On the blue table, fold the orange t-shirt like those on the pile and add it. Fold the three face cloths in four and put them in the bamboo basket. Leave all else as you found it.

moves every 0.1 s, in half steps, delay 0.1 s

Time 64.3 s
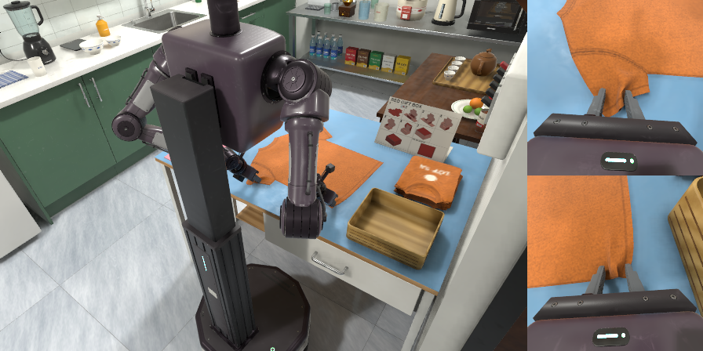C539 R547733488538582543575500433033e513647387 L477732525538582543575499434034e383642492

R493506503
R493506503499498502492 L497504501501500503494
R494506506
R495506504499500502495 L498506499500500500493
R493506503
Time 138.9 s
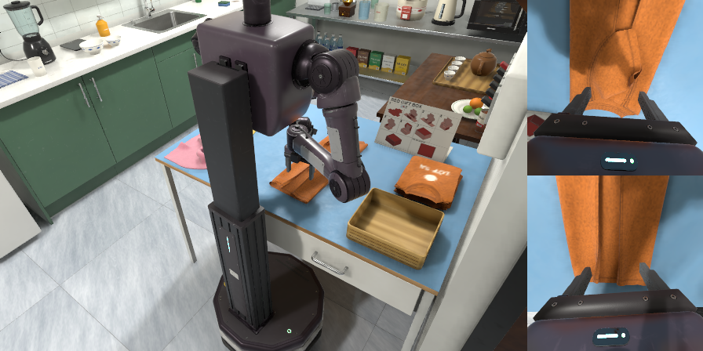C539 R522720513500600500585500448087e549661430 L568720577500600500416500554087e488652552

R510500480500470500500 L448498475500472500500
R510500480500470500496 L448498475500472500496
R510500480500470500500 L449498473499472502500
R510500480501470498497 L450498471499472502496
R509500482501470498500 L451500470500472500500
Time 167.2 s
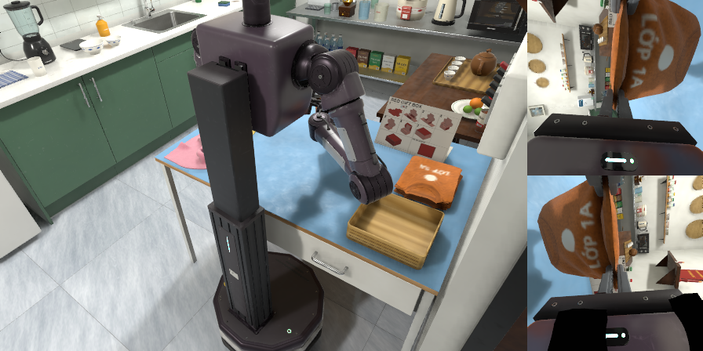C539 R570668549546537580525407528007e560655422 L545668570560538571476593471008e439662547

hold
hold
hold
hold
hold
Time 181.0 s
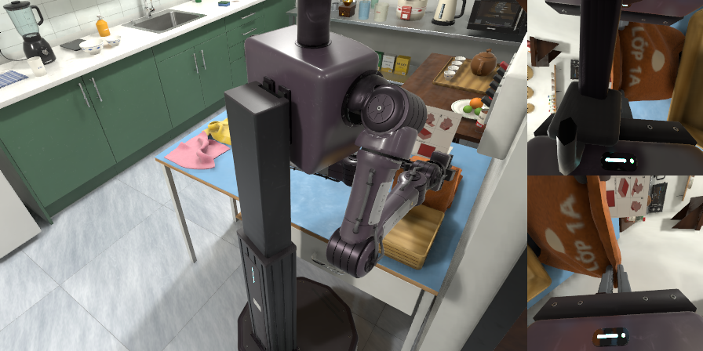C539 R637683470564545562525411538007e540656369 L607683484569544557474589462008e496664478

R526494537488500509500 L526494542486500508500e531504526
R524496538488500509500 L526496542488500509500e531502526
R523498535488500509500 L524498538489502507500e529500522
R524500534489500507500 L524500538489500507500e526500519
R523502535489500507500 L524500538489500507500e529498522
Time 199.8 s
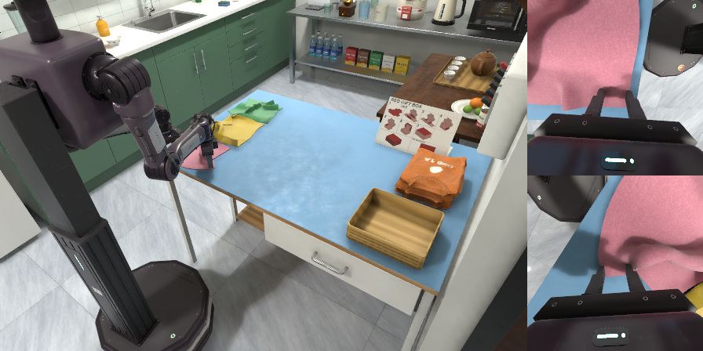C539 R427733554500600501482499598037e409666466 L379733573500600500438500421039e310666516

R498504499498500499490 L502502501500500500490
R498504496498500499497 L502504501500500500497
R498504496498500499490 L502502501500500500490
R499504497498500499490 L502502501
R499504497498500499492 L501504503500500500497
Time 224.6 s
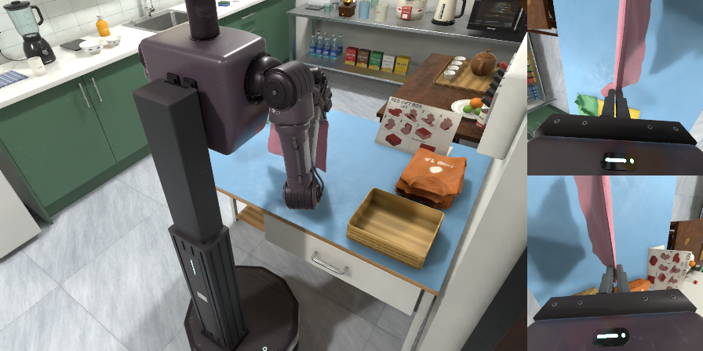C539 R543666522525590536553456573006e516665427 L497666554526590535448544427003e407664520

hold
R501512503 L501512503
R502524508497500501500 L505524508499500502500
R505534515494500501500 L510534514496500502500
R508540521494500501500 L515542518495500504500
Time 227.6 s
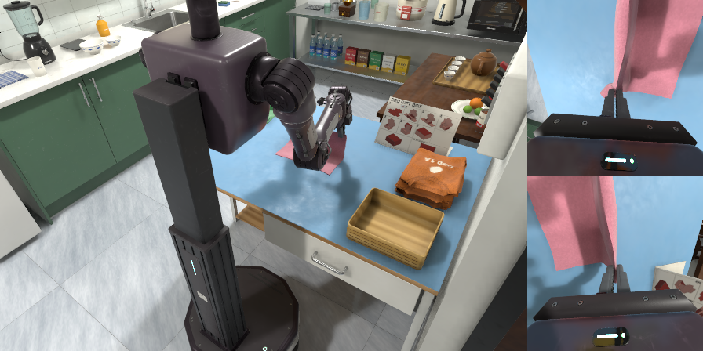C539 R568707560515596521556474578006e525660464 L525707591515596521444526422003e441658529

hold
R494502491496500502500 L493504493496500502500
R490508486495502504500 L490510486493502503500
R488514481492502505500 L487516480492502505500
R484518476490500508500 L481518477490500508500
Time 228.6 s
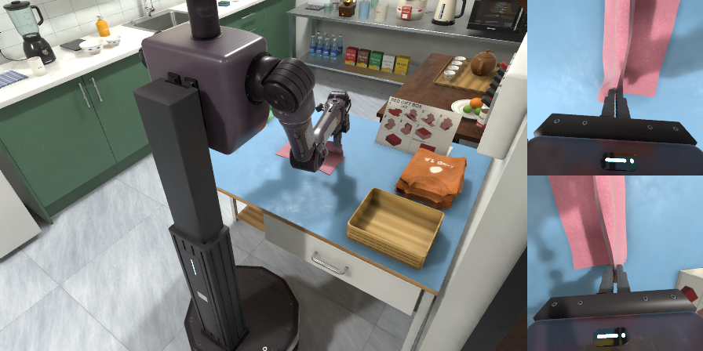C539 R562715550505600507559491580006e522660464 L519715582505600507441509420003e442659525

R480526471486500510500 L480526471485500509500
R481526470484500511500 L480526471484500511500
R482528472484500511500 L481526474485500512500
R482530475486500510500 L482528475486500510500
R483530478488500509500 L482532475486500510500
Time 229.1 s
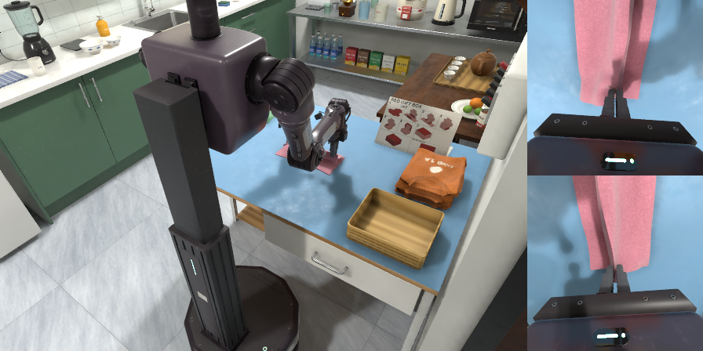C539 R558722544496600494560507580006e521660465 L514722576496600495440493420003e444658524

R489528484489500507500 L487530483490500508500
R495524490492500505500 L494524491492500505500
R496518495496500502500 L497518498
R498512496499500502500 L497512498497500501500
R499506497 L497506498
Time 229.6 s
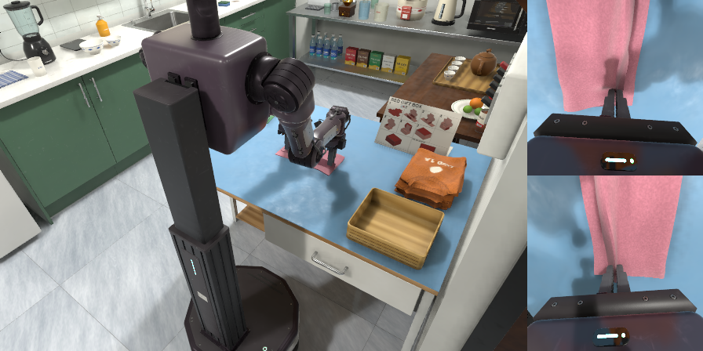C539 R555730540490598486559518579006e522659468 L512731572490598486441482421003e447656526

hold
R498498499
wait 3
R498498496500500500510 L497498498500500500513
R496498495500500500527 L494498494500500500530
R492498490 L492498490
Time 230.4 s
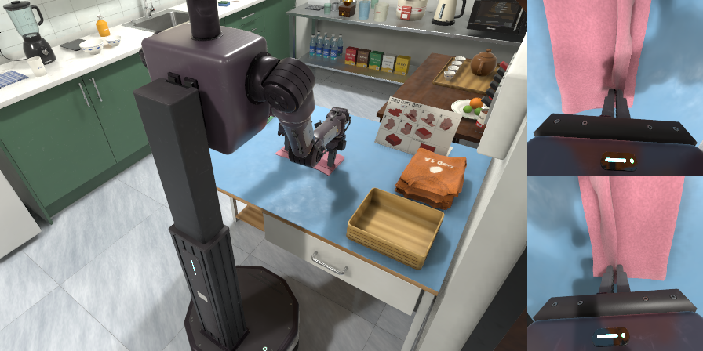C539 R555731540489598486559518579006e522659468 L512731572490598485441482421003e447657525

R490498486500500500530 L490498486500500500533
R490498486 L488498485
R491498488 L490498489
R495498492 L493500493
R496498495 L496500495
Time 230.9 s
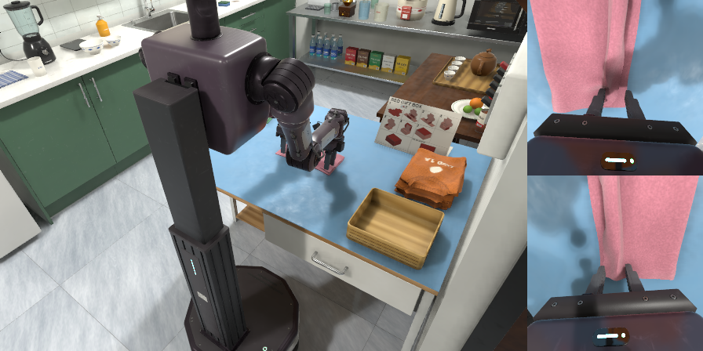C539 R553731537489598486559518579036e520660465 L509731569490598486441482421036e444658523

hold
hold
hold
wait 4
R499492497 L498494499
R499486497501500498500 L498486499502500501500
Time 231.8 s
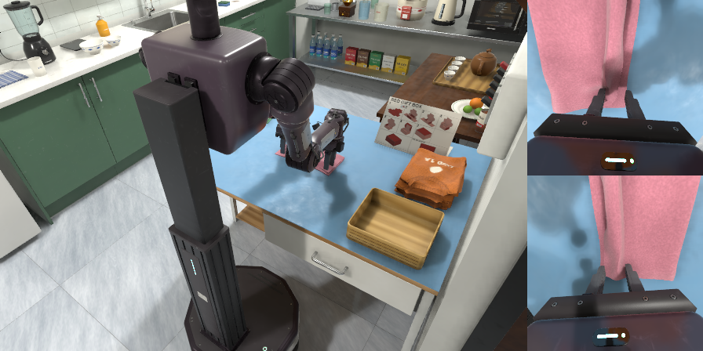C539 R553731537489598486559518579036e519661464 L509731569490598485441482421036e444658523

R498478499506500494500 L498478499507500497500
R497474498512500491500 L498474499512498491500
R497472498516500489500 L497472498516498489500
R497472498515498488500 L498472496516498489500
R498478499511498490500 L499480497512500491500
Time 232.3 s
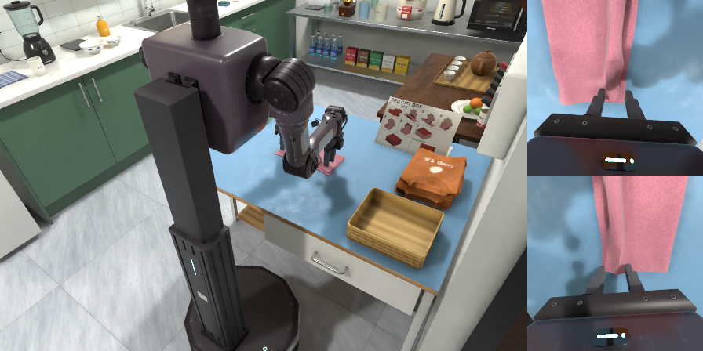C539 R553724537496600495559506580036e516663456 L509725569496600495441494419036e437662518

R500488500508500495500 L500488500508500495500
L500494500504500498500
R500498500
hold
hold
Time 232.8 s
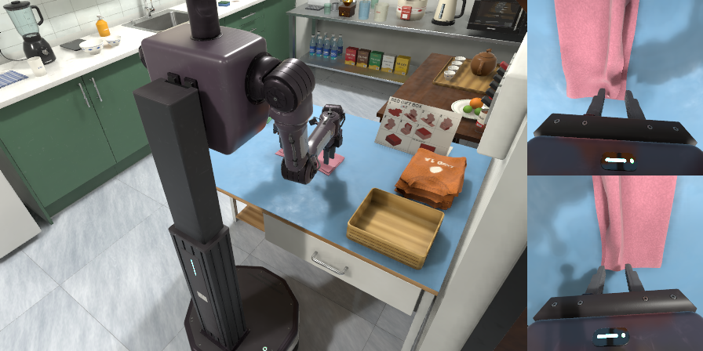C539 R553722537500600500559501581036e516664454 L509722569500600500441500419036e435663517

hold
hold
R493496503501506498500 L493496503
R490494508501512498503 L489494507
R487492513503518499500 L484490511501500498500
R482492517502524501500 L482488515
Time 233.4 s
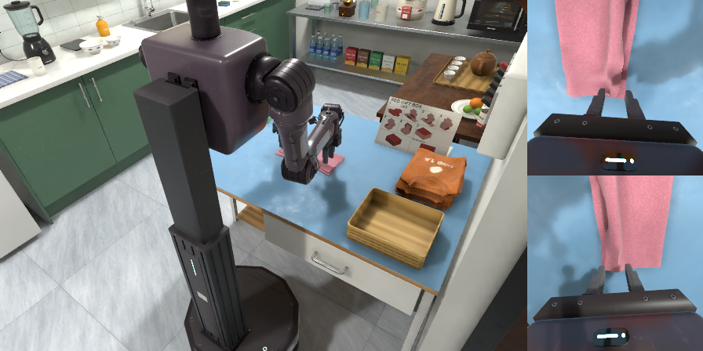C539 R552722538500600500563500578036e516664454 L508722570500600500441500419036e434663517

R477490521502528501500 L478486517501500498500
R476490523503530499505 L477486519503500499503
R476492523504530500500 L475486518504500498500
R476492523504530500507 L472486518
R475492522503530499500 L472484518
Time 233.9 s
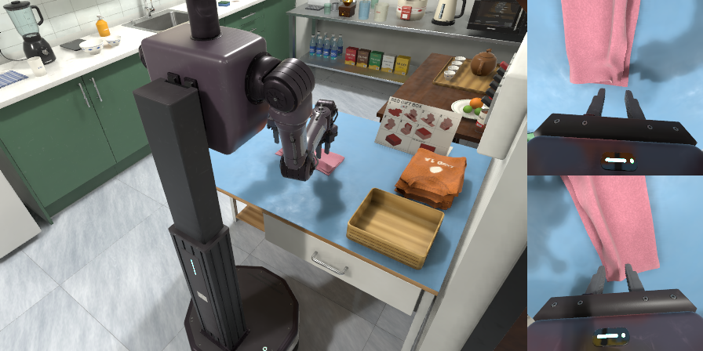C539 R547720544500600503581498559039e515663457 L503719575501600502441503419036e431664517

R476494523503532499500 L474484519503500499500
R475496525504530500500 L474486519
R474496526504530500503 L472486518501500498500
R475496525503530499500 L472486518502500497500
R475496522502528501500 L473488516
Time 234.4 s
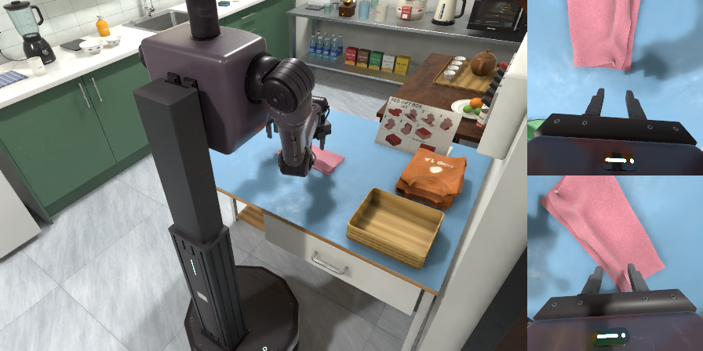C539 R540719551501600506595497533046e514662461 L495715580503600504441504419039e429664516

R484496514502518501500 L483492508
L494496501
Re508500498
hold
Re512498500
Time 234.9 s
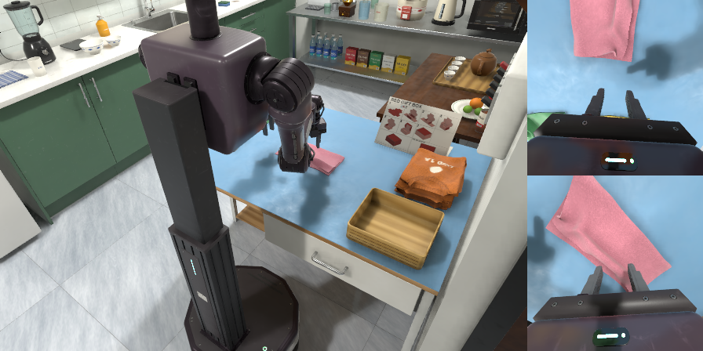C539 R537718555502600506598497519046e514662463 L492713583504600504441506419039e428665515

hold
Re514496508
Re516494512
Re518492513
Re518492516
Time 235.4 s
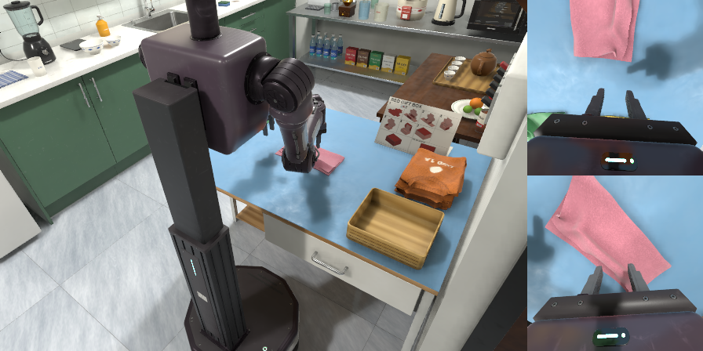C539 R537718555502600506598497519046e518661464 L492713583503600504441506419039e428664515

Re522490518
Re523488519
Re525486520
R498498499e529484522
Re533482523
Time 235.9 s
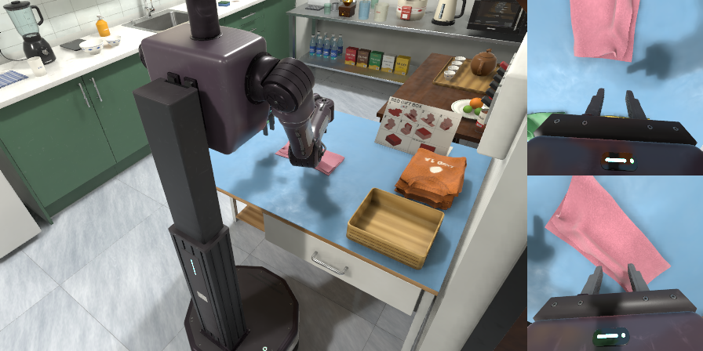C539 R537718555502600507598497519046e524658468 L492713583503600504441506419039e428664515

Re538480521
Re541478521
R497498501500504500500e537478520 L496498500
R485498512502516501500e515486518 L485492509503500499500
R476498520503526502500 L473488516
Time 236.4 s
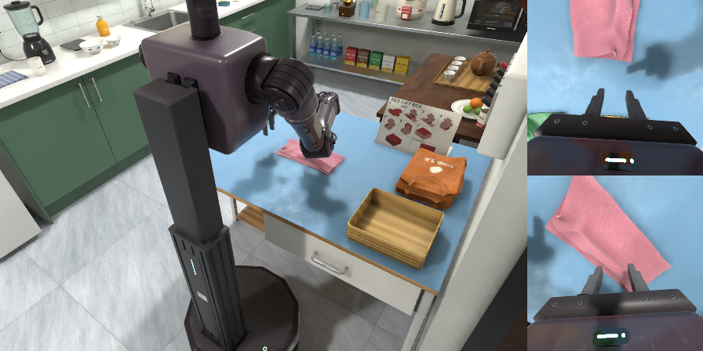C539 R536718555503600507599496517046e532654472 L491713583503600505441506419039e427665515

R470498526503530502500 L468486518501500498500
R472498527503530499500 L465486518502500497500
R473500528503530499500 L465486518504500498500
R473502528504530500500 L466486517
R470502529504530500500 L464488516503500499500
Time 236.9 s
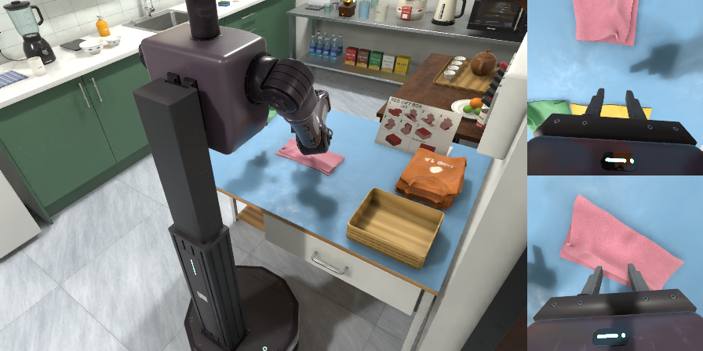C539 R529719563504600508599497488046e527653476 L482710589505600507441509419039e426665513

R470502529504530500500 L463488517504500498500
R470504529504532500500 L462488516
R470506529503532499500 L460486515503500499500
R469506530503530499500 L458486514503500499500
R470506529504528500500 L458488514502500497500
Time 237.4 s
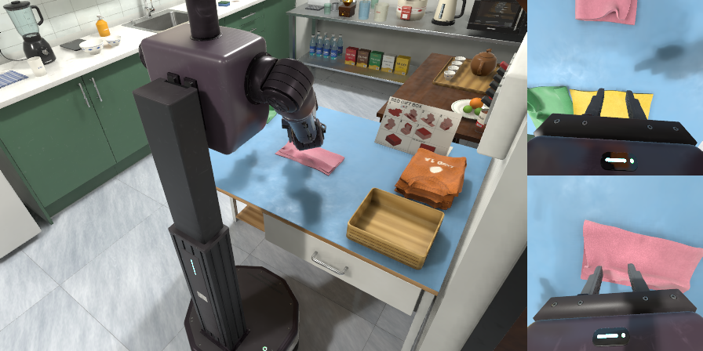C539 R521720572507599509591498459046e523650482 L472707594507599510442512420039e425665511

R475504525504524500500 L465490511
R480504518503520499500 L474492508503500499500
R486502510503514499500 L481492505
R491500506502508501500e498486518 L486494503
R496500502502504501500e503486514 L494496501
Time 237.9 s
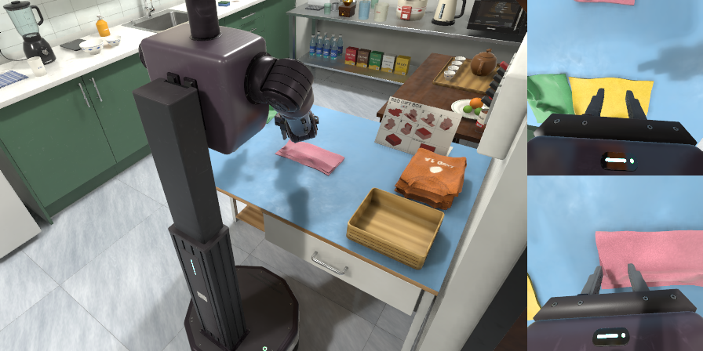C539 R515722578509599510582499442046e520647487 L464705597508599511442514420039e426666509

hold
hold
hold
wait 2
R502498497 L500498496
R503496495
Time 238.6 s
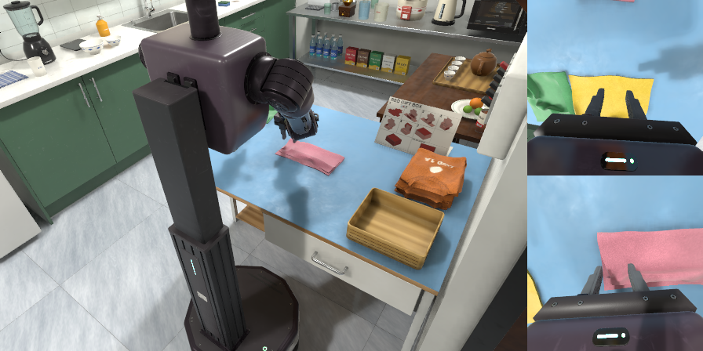C539 R515722579508599511581499442046e520647487 L463705597508599511442514420039e425665509

hold
R500498496
hold
hold
hold
Re508482517
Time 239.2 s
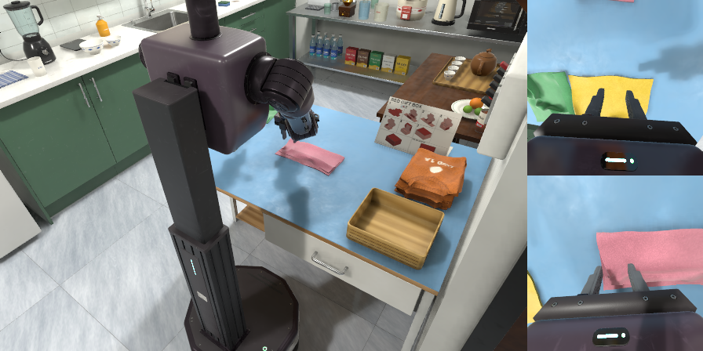C539 R515722578508599511581499442046e520647487 L463705597508599511442514420039e425665509

Re516474524
Re513474525
R504504498
R506510499
R504520498
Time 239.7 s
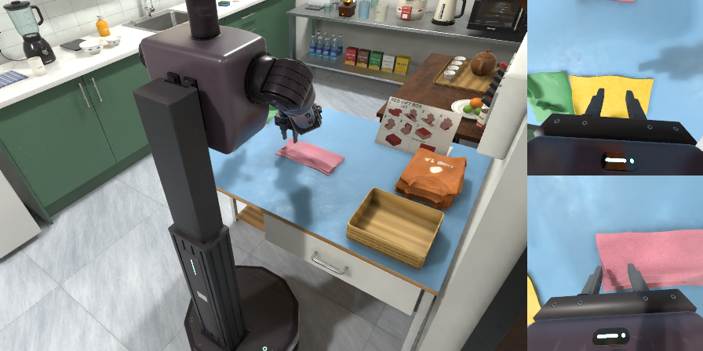C539 R516724579508599511581499442046e523643491 L464705597508599511442514420039e425665509

R506526499502500501500
R503526499
R501524498
R501518498
R502514497
